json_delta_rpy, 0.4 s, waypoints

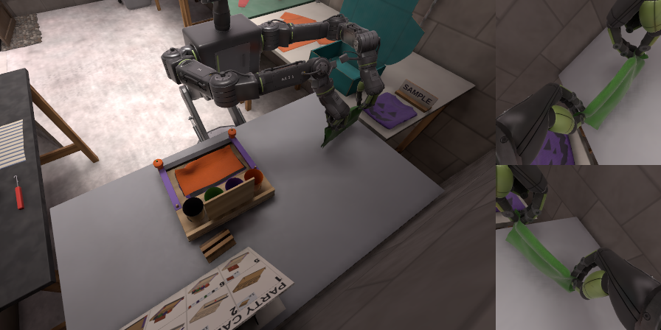R 546 167 124, 5 0 -100, 93 38 5, 0, tips 16 43 122, 23 56 125, 6 57 124, -10 43 56, -22 42 51. L 522 347 123, 4 0 -100, -99 16 -4, 0, tips 16 -43 122, 23 -56 124, 6 -56 124, -10 -43 56, -22 -42 51. Base. Camera 874 -416 725, -47 30 -83, 53 85 1

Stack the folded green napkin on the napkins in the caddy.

{"right": {"position": {"x": -29.5, "y": -19.6, "z": 49.7}, "rotation": {"roll": 0.1, "pitch": -1.1, "yaw": -1.5}, "thumb": {"thumb_x": 0.1, "thumb_y": 7.6, "thumb_z": -2.9}, "index": {"index_x": -0.9, "index_y": -5.1, "index_z": -1.8}, "middle": {"middle_x": -0.2, "middle_y": -4.2, "middle_z": -1.9}, "ring": {"ring_x": -0.1, "ring_y": 0.2, "ring_z": -0.2}, "little": {"little_x": 0.6, "little_y": -0.9, "little_z": 0.5}}, "left": {"position": {"x": -24.4, "y": -19.4, "z": 50.6}, "rotation": {"roll": 0.7, "pitch": -1.4, "yaw": -2.1}, "thumb": {"thumb_x": 0.0, "thumb_y": -7.8, "thumb_z": -2.9}, "index": {"index_x": -0.9, "index_y": 4.9, "index_z": -1.9}, "middle": {"middle_x": -0.2, "middle_y": 4.4, "middle_z": -2.0}, "ring": {"ring_x": -0.1, "ring_y": -0.3, "ring_z": -0.1}, "little": {"little_x": 0.5, "little_y": 0.4, "little_z": 0.0}}}
